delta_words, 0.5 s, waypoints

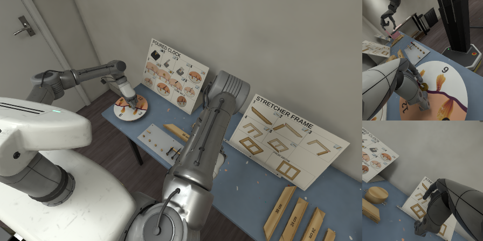R 144 812 367, 32 85 41, 50 -53 69, 41, tips 12 11 130, 16 90 132, 6 47 80, -11 44 72. L -305 956 768, -2 100 0, -66 -1 76, 16, tips 16 -28 122, 17 -74 123, 7 -47 80, -11 -43 71. Base. Camera 1004, 0 82 57, 100 1 0

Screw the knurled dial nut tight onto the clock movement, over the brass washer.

R right 0 close 1t500500500i500500500m500500500r500500500 L left 2 up 1 away 1 tipaway 1 ccw 58 close 1t500500500i500501500m500500500r500500500 B500500500
